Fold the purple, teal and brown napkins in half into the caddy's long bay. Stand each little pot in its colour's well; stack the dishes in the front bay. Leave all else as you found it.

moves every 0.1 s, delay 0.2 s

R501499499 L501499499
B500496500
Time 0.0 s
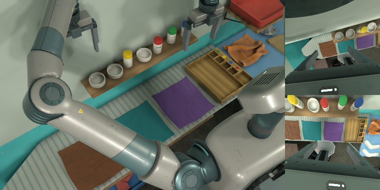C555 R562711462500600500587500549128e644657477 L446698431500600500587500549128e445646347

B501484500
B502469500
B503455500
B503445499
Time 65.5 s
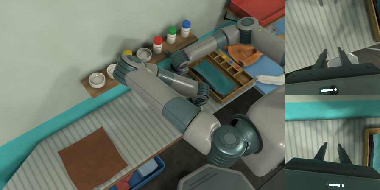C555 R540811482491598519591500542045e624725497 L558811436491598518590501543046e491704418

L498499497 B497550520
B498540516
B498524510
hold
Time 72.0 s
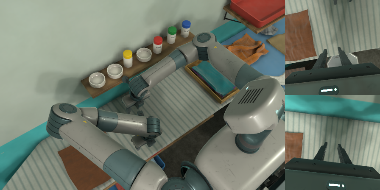C555 R495809443488598518583500556045e573724471 L506811394489598517583500555046e441704366

R555494522e553493519
R555494521e554492517
R555495520500499499500
R555495520500499499497
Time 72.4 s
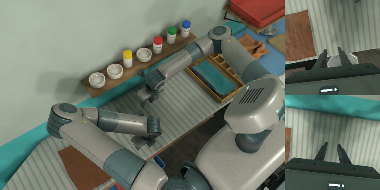C555 R512807451488598517582500558042e591721478 L506811394489598517583500555046e441704366

R555496519499499499500
R555497519
R555498518e558492504
R556499517
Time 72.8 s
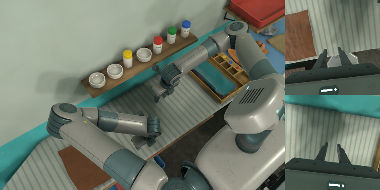C555 R530805457488598516581500559039e609718482 L506811394489598517583500555046e441704366

R556499516499500499500
R557499515499500499497
R558499514
R558499512499500499500
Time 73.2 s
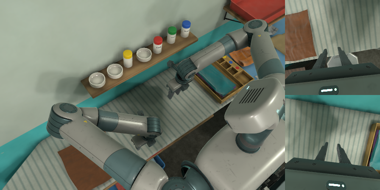C555 R548805463488598515581500559039e629716483 L506811394489598517583500555046e441704366

R558500511499500498500e560490488
R559500510498500498500
R559500509
R559500509499500498496
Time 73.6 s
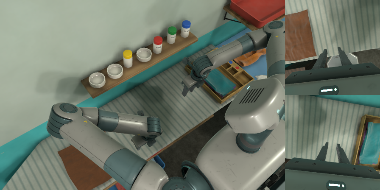C555 R566805467489598514581500559036e649714480 L506811395489598517583500555046e441704366

R559500509499500499500
R558501509499500499497
R557501509499500499500
R555502509
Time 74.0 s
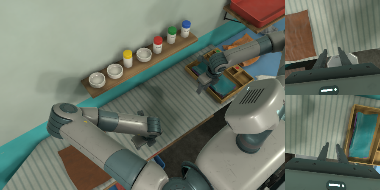C555 R585806471491599512581500559031e669712473 L506811395489598517583500555046e441704365

R551504510
R547507510500500499497
R539511509
R531513507
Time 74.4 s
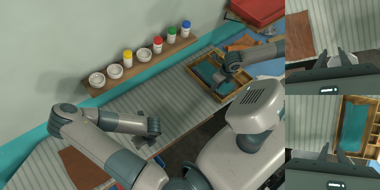C555 R603807474491599511581500559028e686710462 L506811394489598517583500555046e441704365

R522512505
R514508503
R508504501
hold
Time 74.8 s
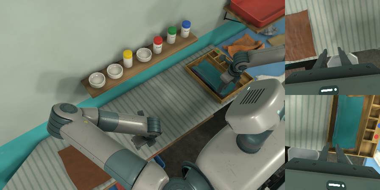C555 R613811476491599511581500559028e694709455 L506811395489598517583500555046e441704365

hold
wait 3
R499499498
R498499498
hold
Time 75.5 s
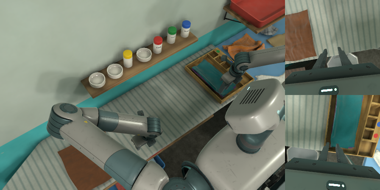C555 R614812477492599511581500559028e695709454 L506811395489598517583500555046e441704365

hold
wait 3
R500501499
R500504499
R499507499
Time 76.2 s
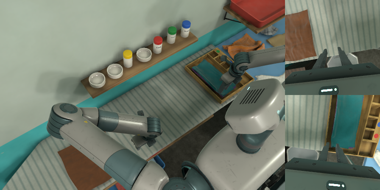C555 R614812477492599511581500559028e695709455 L506811395489598517583500555046e441704365

R499509499
R499510499
R500512500
R500512500
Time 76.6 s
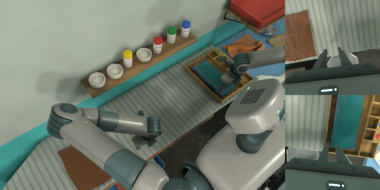C555 R613814477492599511581500559028e694710455 L506811395489598517583500555046e441704365

R500512500e492501507
R499510500
R499507500
hold
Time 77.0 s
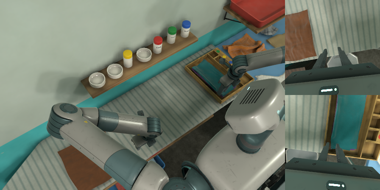C555 R613818477492599511581500559028e693711457 L506811395489598517583500555046e441704365

R500501499
R500500499
R500500499500501500487
hold
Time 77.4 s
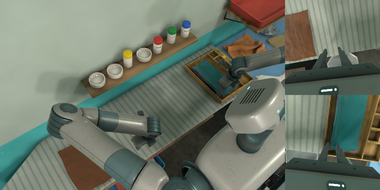C555 R613820477492599511581500559028e691711458 L506811395489598517583500555046e441704365

hold
R500498499500500500500
R500498499500500500485
hold
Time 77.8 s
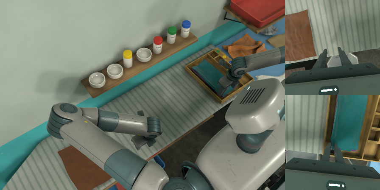C555 R613821477492599511581500558015e691711458 L506811395489598517583500555046e441704365

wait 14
R499499498
R499499497
R497499496
R496499495
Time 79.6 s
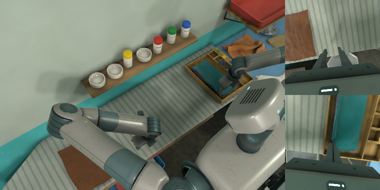C555 R613821477492599511581500558002e691711458 L506811395489598517583500555046e441704365

R495499494
R495499493500499500500
R495499492
R495499493
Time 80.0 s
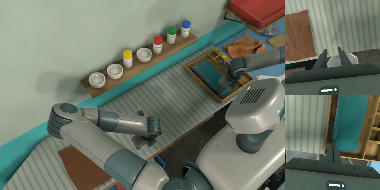C555 R612821476492599511581500558002e691711458 L506811395489598517583500555046e441704365

R496499494
R497499496
hold
hold
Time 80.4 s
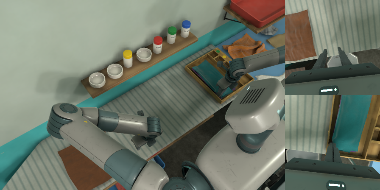C555 R611821474492599511581500559002e690712459 L506811395489598517583500555046e441704365

hold
hold
R500499499501500500512
R501498500
R502498501
